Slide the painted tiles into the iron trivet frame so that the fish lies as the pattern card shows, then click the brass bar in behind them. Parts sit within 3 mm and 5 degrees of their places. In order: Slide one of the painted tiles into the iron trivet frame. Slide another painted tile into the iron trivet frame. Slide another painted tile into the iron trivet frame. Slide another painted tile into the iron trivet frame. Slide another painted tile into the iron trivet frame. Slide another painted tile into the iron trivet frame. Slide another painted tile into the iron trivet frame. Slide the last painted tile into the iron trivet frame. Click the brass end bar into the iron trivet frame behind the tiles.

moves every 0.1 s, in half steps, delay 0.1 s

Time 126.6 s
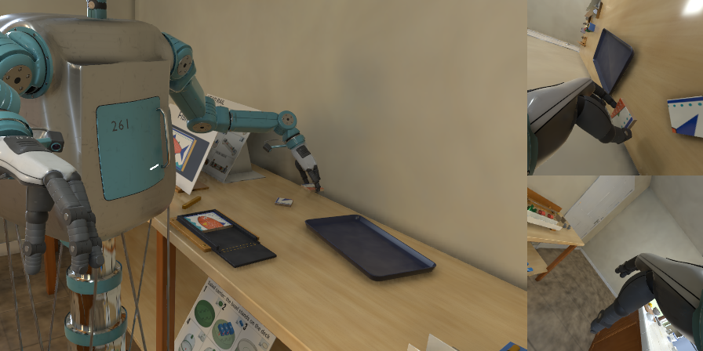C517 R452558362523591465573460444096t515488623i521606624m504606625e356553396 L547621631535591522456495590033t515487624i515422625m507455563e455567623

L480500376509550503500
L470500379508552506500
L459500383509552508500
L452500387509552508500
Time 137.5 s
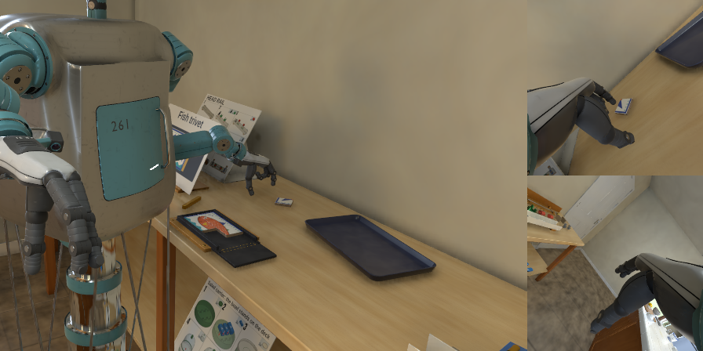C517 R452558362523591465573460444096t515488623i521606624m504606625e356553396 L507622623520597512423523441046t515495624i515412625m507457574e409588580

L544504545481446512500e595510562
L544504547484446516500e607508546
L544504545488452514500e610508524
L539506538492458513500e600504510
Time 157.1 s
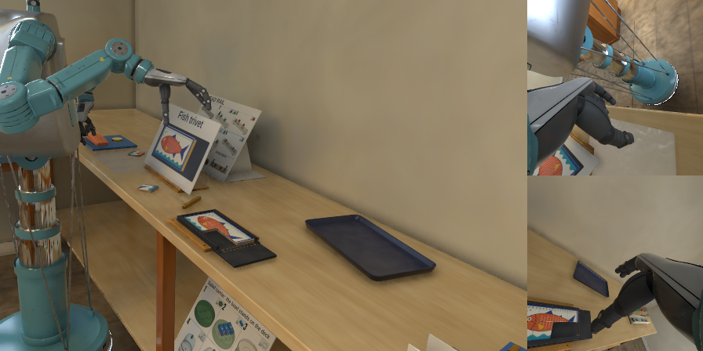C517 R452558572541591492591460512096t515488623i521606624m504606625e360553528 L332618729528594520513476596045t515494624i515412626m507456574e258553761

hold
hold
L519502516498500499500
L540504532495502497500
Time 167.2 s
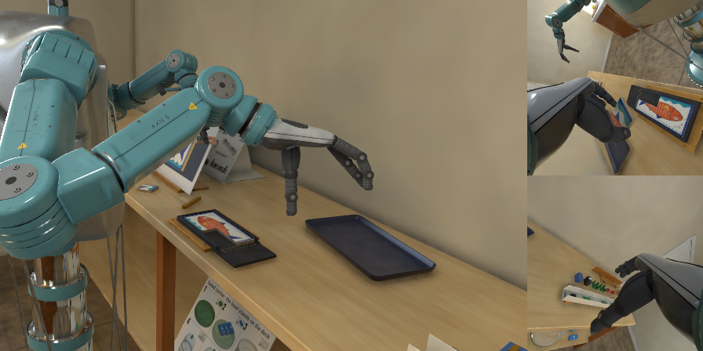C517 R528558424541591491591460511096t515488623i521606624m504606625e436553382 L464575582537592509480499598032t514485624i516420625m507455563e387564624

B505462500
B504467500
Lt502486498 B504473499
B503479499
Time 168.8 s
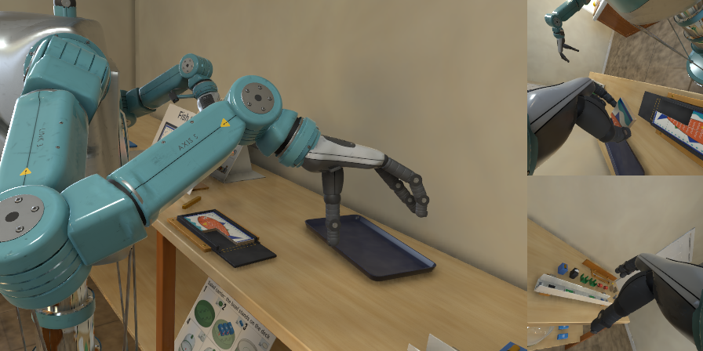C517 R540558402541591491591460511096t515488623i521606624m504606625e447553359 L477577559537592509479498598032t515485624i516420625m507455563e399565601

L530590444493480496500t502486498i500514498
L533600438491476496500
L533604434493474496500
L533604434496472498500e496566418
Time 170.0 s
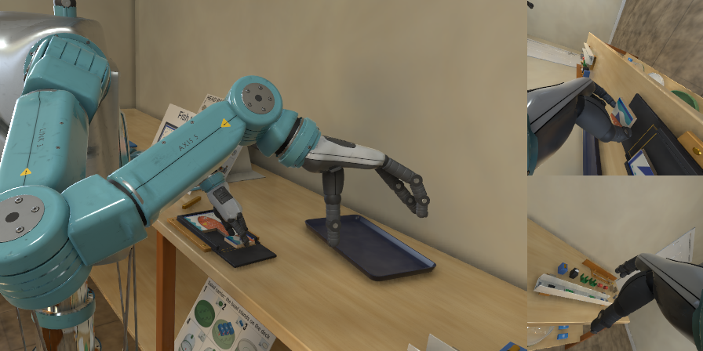C517 R540558402541591491591460511096t515488623i521606624m504606625e447553359 L492625531534591525443499582032t516485624i514421625m507455563e398591568

hold
hold
L497518501
L496538504500502500500t499486498
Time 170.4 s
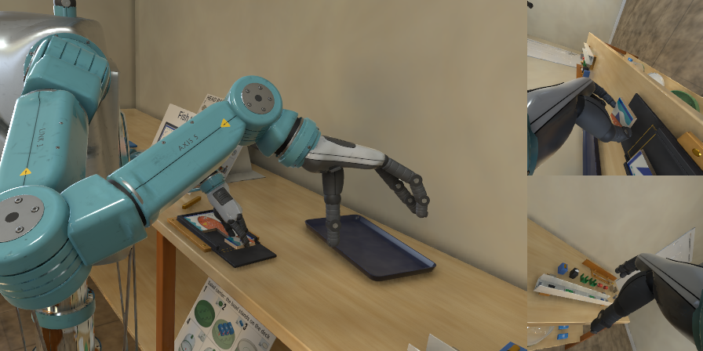C517 R540558402541591491591460511096t515488623i521606624m504606625e447553359 L492626531535591525443500582032t516485624i514421625m507455563e398591568

L496542504
L497534505500502500500
L493522510
L490510515
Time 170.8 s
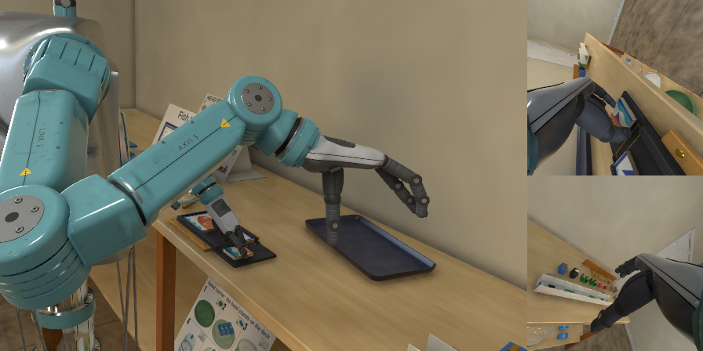C517 R540558402541591491591460511096t515488623i521606624m504606625e447553359 L491634532535591524444500583032t515485624i514421625m507455563e397591568

L492500512
hold
hold
hold
Lt500493499i501507499
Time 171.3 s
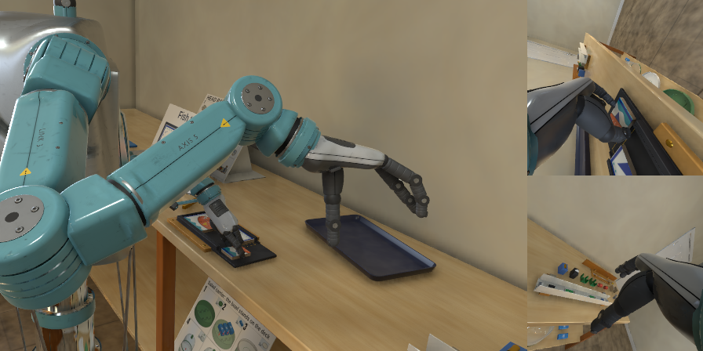C517 R540558402541591491591460511096t515488623i521606624m504606625e447553359 L489635534535591524444500583032t514485624i514421625m507455563e395591570

Lt501500500i500501500
Lt500501500i500499500
Lt500501500i500498500
Lt500502500i500498500
Lt500502500i500497500
Lt500508500i500493500m500501504
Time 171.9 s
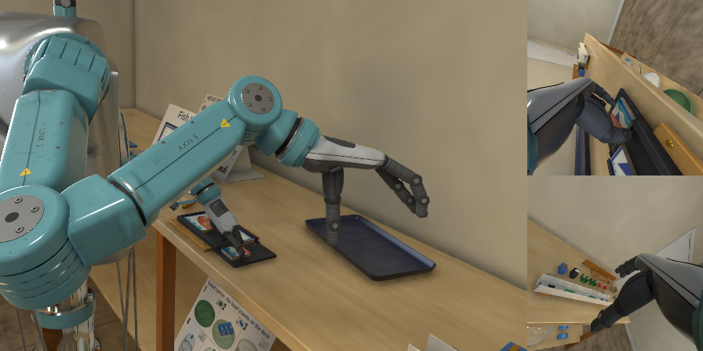C517 R540558402541591491591460511096t515488623i521606624m504606625e447553359 L489635534535591524444500583036t514487624i514418625m507455563e395591570

Li500495500m500502507
Lt501505500i501497500m500502507
Lm500500506
L500500500502500501500m500499505
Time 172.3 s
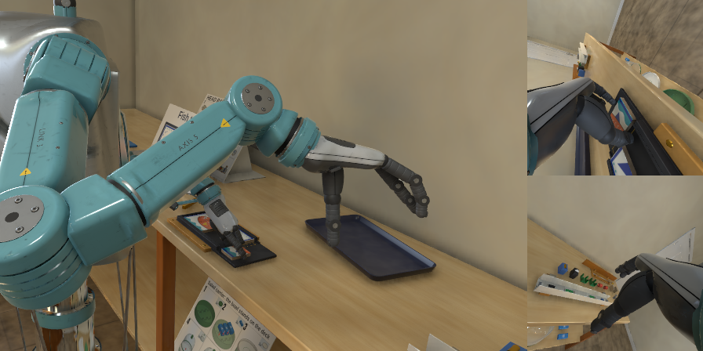C517 R540558402541591491591460511096t515488623i521606624m504606625e447553359 L489635534535591524444500583044t514494624i514412625m507457568e395591570

L502500501
L504498500506498505500
L508496502515494510500
L510492503520492514500
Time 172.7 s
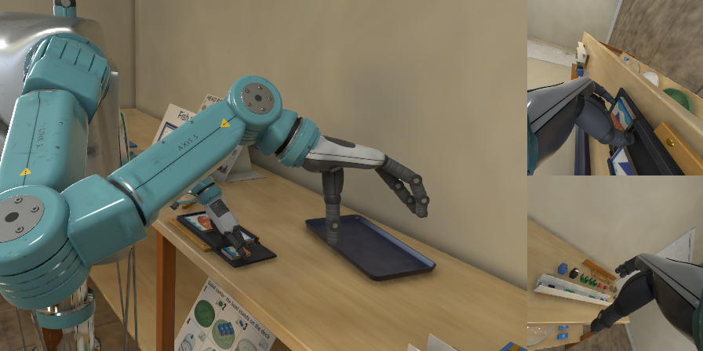C517 R540558402541591491591460511096t515488623i521606624m504606625e447553359 L490635534533591526444497583046t515495624i515412625m507456574e396591569

L509492509521492515500
L504494511519492512500
L494496513512496508500
L488498514507498504500
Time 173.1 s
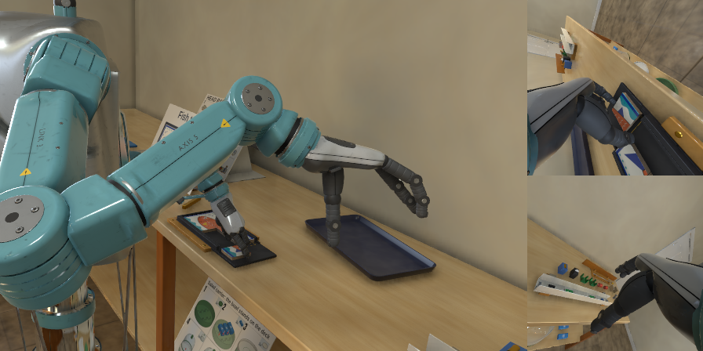C517 R540558402541591491591460511096t515488623i521606624m504606625e447553359 L491633536523588541440480578046t515495624i515412625m507456574e403591565

L488500516
L484500519e480500508
L479500523
L474502530
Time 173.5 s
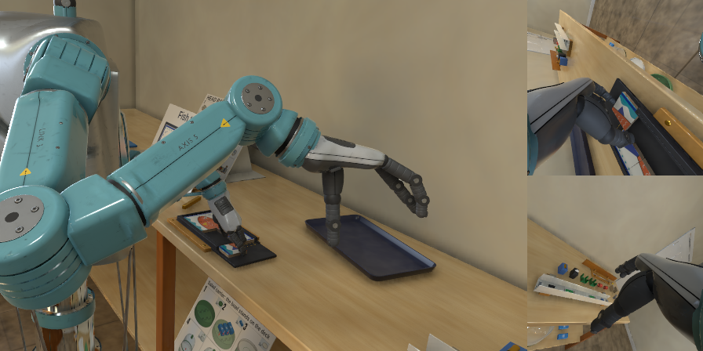C517 R540558402541591491591460511096t515488623i521606624m504606625e447553359 L488632539521588544440477576046t515495624i515412625m507456574e401591567

L471500537
L465500547
L459502556
L458502557
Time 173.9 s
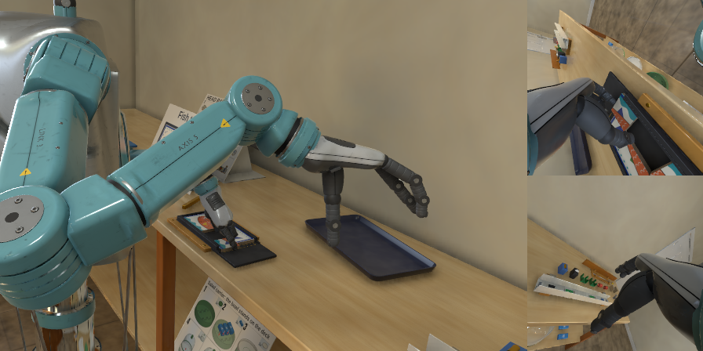C517 R540558402541591491591460511096t515488623i521606624m504606625e447553359 L482632547521588543440477576046t515495624i515412625m507456574e394589573

L464500549
L474500539
L482500527
L488500516
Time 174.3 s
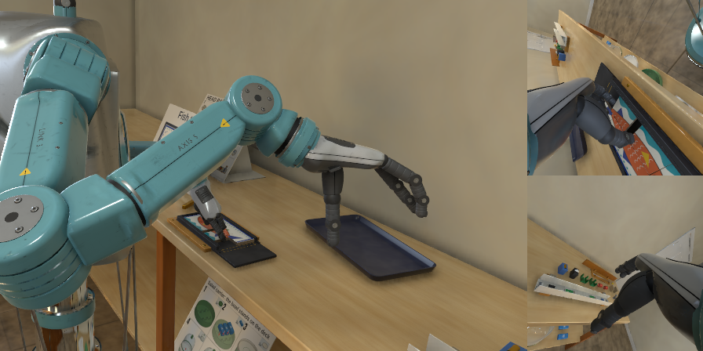C517 R540558402541591491591460511096t515488623i521606624m504606625e447553359 L475632557521588543440477576046t515495624i515412625m507456574e385584581

L491502509
L494502508
L495500506
L496500504
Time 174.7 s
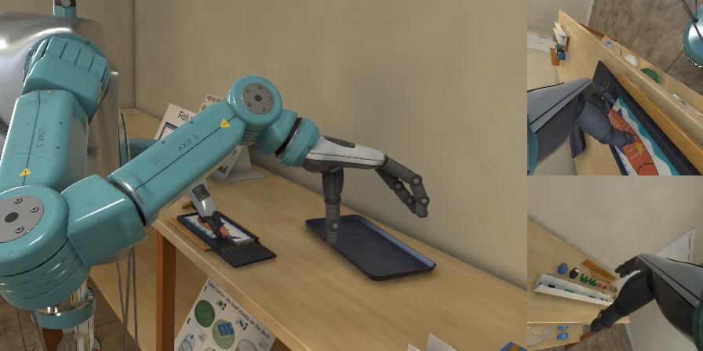C517 R540558402541591491591460511096t515488623i521606624m504606625e447553359 L472633560521588543440477576046t515495624i515412625m507456574e382583583

hold
hold
L501476498497498501500i500504501
L497450501496492500500e498498504
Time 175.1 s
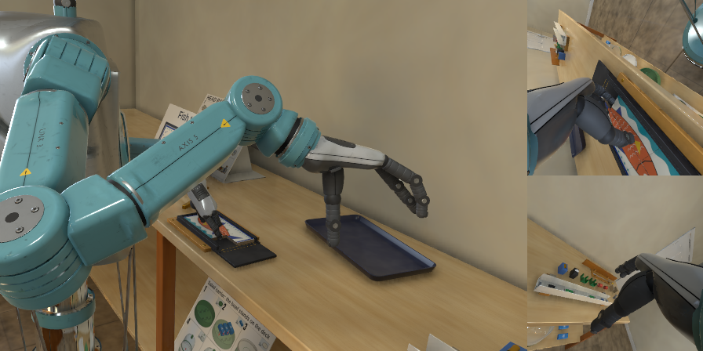C517 R540558402541591491591460511096t515488623i521606624m504606625e447553359 L472632561521588543440477576047t515495624i515409625m507456574e382582583

L477448529486480493500
L451462558475468488500i500500499
L436478575469460482500
L433488581466456479500i500499500e378436506
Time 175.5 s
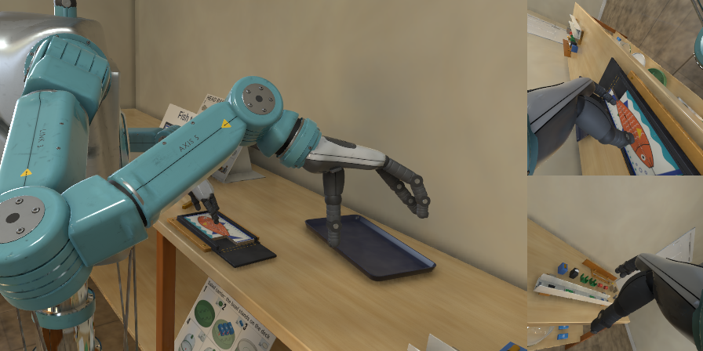C517 R540558402541591491591460511096t515488623i521606624m504606625e447553359 L466623566519591537429487569045t515495624i515413626m507456574e373578587

L434494579470452476500
L435496577476448477500
L436500575484446479500
L437502573488444483500
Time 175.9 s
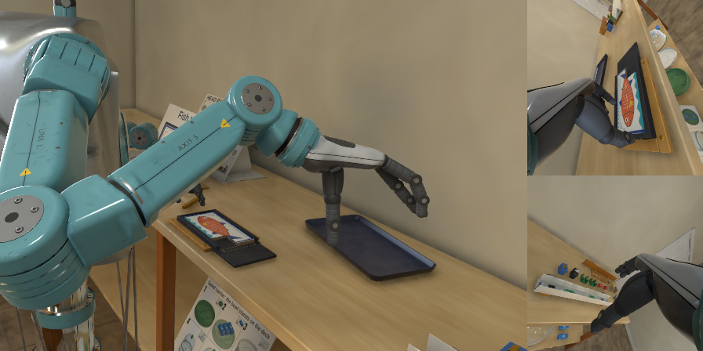C517 R540558402541591491591460511096t515488623i521606624m504606625e447553359 L454621580524594524412511546046t515495624i515412626m507456574e349566584

L438502572493442487500
L441502569496442491500
L443502565496442491500
L443502565497444492500
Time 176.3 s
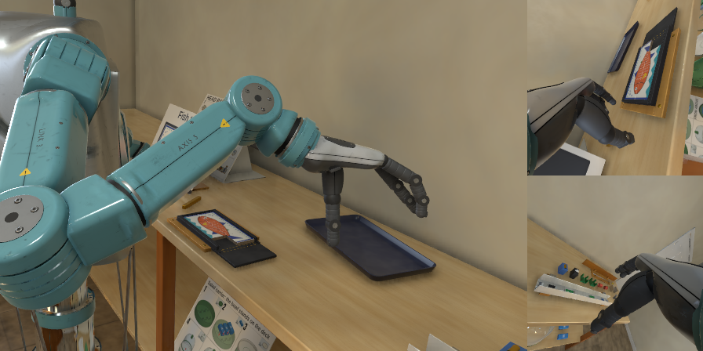C517 R540558402541591491591460511096t515488623i521606624m504606625e447553359 L440621597524593527403525501046t515495624i515412626m507456574e337568566

L445502566496444494500
L446502567496442494500
L451502567495442497500e542548434
L454502566494444504500e543540468
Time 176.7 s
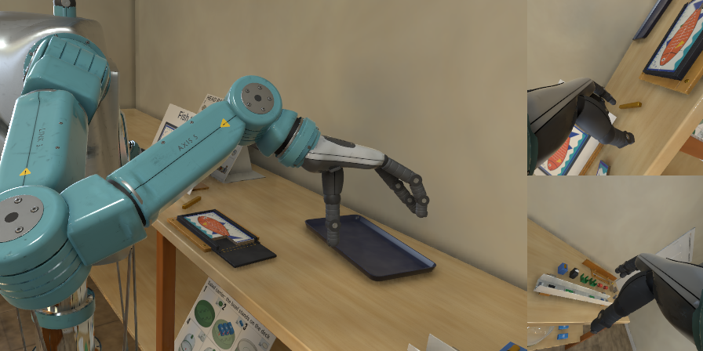C517 R540558402541591491591460511096t515488623i521606624m504606625e447553359 L428621611517593532413530461046t515495624i515412626m507456574e339576547

L459502569492446512500e542534505
L463502571491448518500e550534525
L469500572491452522500
L475500572489452526500
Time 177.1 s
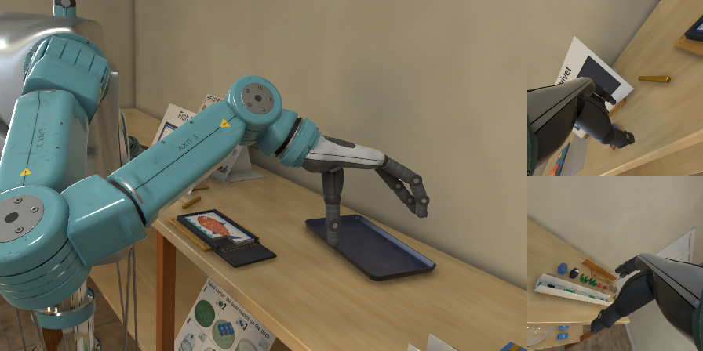C517 R540558402541591491591460511096t515488623i521606624m504606625e447553359 L418622625498595530433521429046t515495624i515412626m507456574e348583546

L483502574488454528500
L489502575490458529500
L494504571494464526500
L497508564496470521500
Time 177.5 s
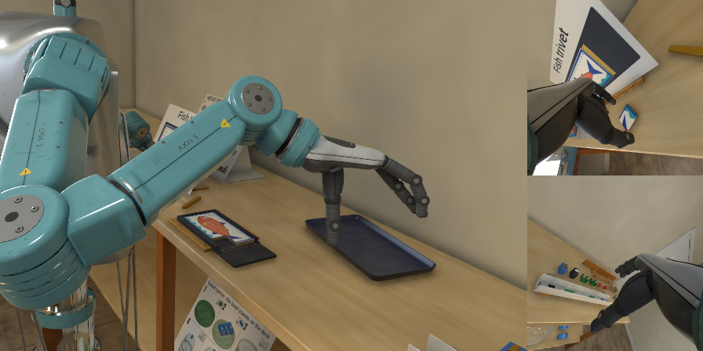C517 R540558402541591491591460511096t515488623i521606624m504606625e447553359 L412622640472595517457504410046t515495624i515412626m507456574e364589559

L500516545499478515500
L501520525502484510500
L501516512
hold
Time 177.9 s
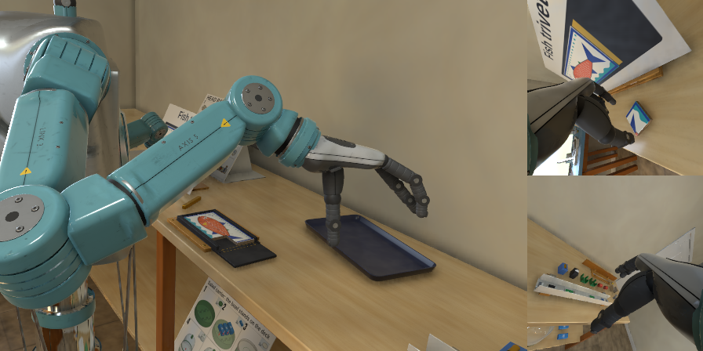C517 R540558402541591491591460511096t515488623i521606624m504606625e447553359 L411625650460591510472498404046t515495624i515412626m507456574e375589568

hold
L500502500
L500502500
hold
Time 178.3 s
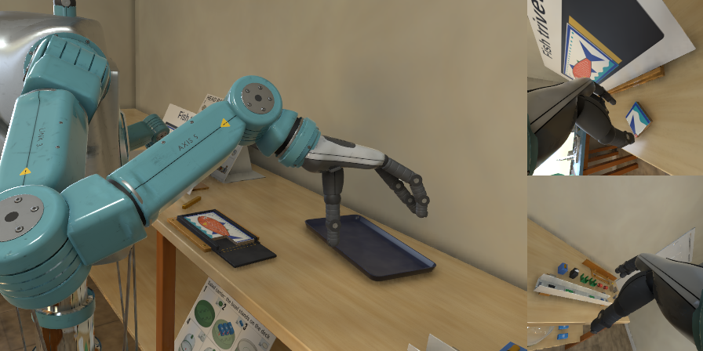C517 R540558402541591491591460511096t515488623i521606624m504606625e447553359 L411626651459591510474499403046t515495624i515412626m507456574e376589569

hold
L496518498
L492534498
L492544498500502500500
L494544499
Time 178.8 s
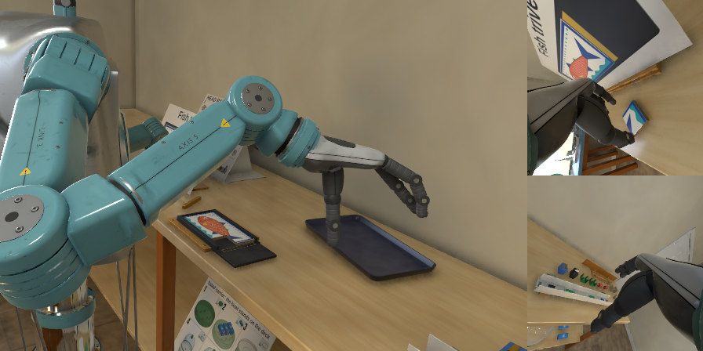C517 R540558402541591491591460511096t515488623i521606624m504606625e447553359 L410629650459591510474499403046t515495624i515412626m507456574e376590567

L496538498
L498526499
L500514500
hold
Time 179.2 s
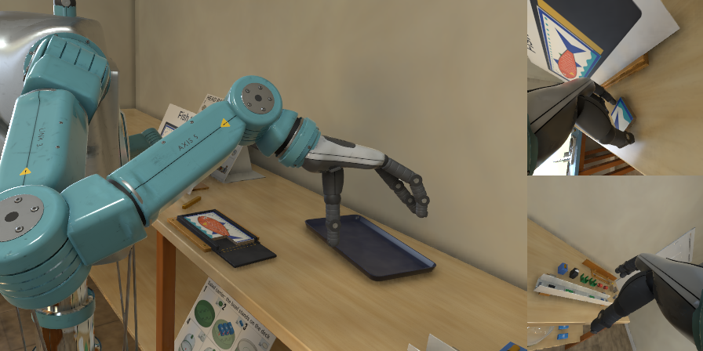C517 R540558402541591491591460511096t515488623i521606624m504606625e447553359 L409637650459590510474499404046t515495624i515412626m507456574e376590566

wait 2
Lt500495500i501504500
Lt500489500i500509500
Lt500489500i500510500
Lt501489500i501511500
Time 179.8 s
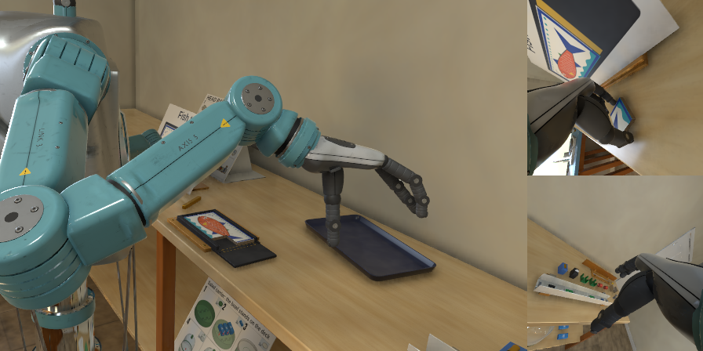C517 R540558402541591491591460511096t515488623i521606624m504606625e447553359 L409637650459591511473500404041t514492624i514415626m507456574e376590566

Lt501498500i501502500
Lt502494499i502506499m500500498
Lt502489499i502511499m500500497
Li502512499m500500497
L498500499t501486498i501514498m500500497
L498490499i501515498m500500497
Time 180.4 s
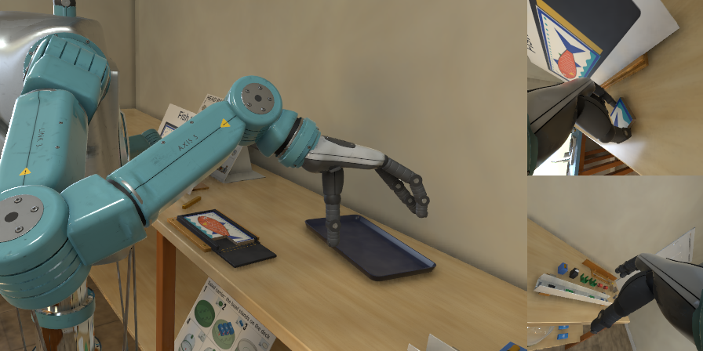C517 R540558402541591491591460511096t515488623i521606624m504606625e447553359 L409637651459590511473500404033t514486624i515420625m507456571e376590566

L498476499m500500497
L500462500m500500497
L500458500
L502456501m500500497
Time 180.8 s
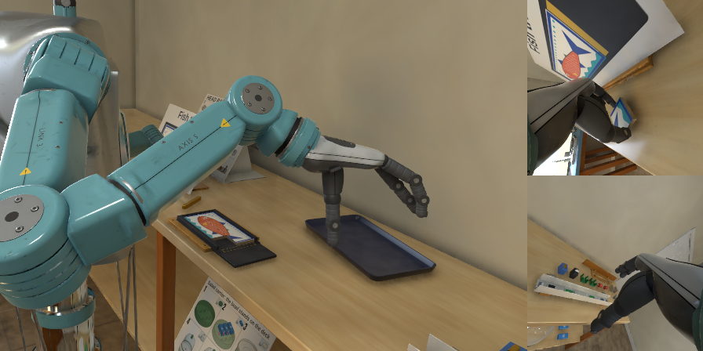C517 R540558402541591491591460511096t515488623i521606624m504606625e447553359 L409633650459591511473499404032t515485624i514421625m507456568e375590566

L502466501
L500482500m500500497
hold
hold
